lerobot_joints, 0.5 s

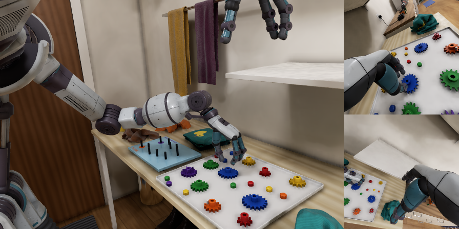R joints 127 78 -92 124 80 -80 48, 566 -353 525, 0 0 -100, 100 0 0, 119, tips 21 -14 152, 30 130 154, 6 130 155. L joints 47 19 -45 92 46 -68 -12, 684 -61 71, 1 -2 -100, -55 83 -2, 30, tips 22 -33 153, 34 -84 154, 9 -83 155. Torso joints 547. Camera 165 -845 518, 35 90 -26, 92 -38 -8
{"right_j1.pos": 127.3, "right_j2.pos": 77.5, "right_j3.pos": -92.3, "right_j4.pos": 124.3, "right_j5.pos": 80.3, "right_j6.pos": -80.4, "right_j7.pos": 47.7, "right_grip.pos": 100, "right_thumb_x.pos": 21.3, "right_thumb_y.pos": -13.6, "right_thumb_z.pos": 151.9, "right_index_x.pos": 29.9, "right_index_y.pos": 129.6, "right_index_z.pos": 153.6, "right_middle_x.pos": 5.7, "right_middle_y.pos": 130.3, "right_middle_z.pos": 154.5, "left_j1.pos": 47.5, "left_j2.pos": 18.7, "left_j3.pos": -44.7, "left_j4.pos": 92.4, "left_j5.pos": 46.1, "left_j6.pos": -67.8, "left_j7.pos": -12.3, "left_grip.pos": 25, "left_thumb_x.pos": 21.7, "left_thumb_y.pos": -33.0, "left_thumb_z.pos": 153.1, "left_index_x.pos": 33.8, "left_index_y.pos": -83.5, "left_index_z.pos": 154.5, "left_middle_x.pos": 8.7, "left_middle_y.pos": -83.0, "left_middle_z.pos": 154.5, "t1.pos": 547.3}

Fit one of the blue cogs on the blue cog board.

{"right_j1.pos": 127.3, "right_j2.pos": 77.5, "right_j3.pos": -92.3, "right_j4.pos": 124.3, "right_j5.pos": 80.3, "right_j6.pos": -80.4, "right_j7.pos": 47.7, "right_grip.pos": 100, "right_thumb_x.pos": 21.2, "right_thumb_y.pos": -13.5, "right_thumb_z.pos": 151.9, "right_index_x.pos": 30.0, "right_index_y.pos": 129.5, "right_index_z.pos": 153.6, "right_middle_x.pos": 5.7, "right_middle_y.pos": 130.2, "right_middle_z.pos": 154.5, "left_j1.pos": 46.8, "left_j2.pos": 18.4, "left_j3.pos": -45.0, "left_j4.pos": 92.0, "left_j5.pos": 45.5, "left_j6.pos": -67.0, "left_j7.pos": -12.5, "left_grip.pos": 23, "left_thumb_x.pos": 21.7, "left_thumb_y.pos": -35.0, "left_thumb_z.pos": 153.1, "left_index_x.pos": 33.8, "left_index_y.pos": -82.5, "left_index_z.pos": 154.5, "left_middle_x.pos": 8.7, "left_middle_y.pos": -82.1, "left_middle_z.pos": 154.5, "t1.pos": 547.3}
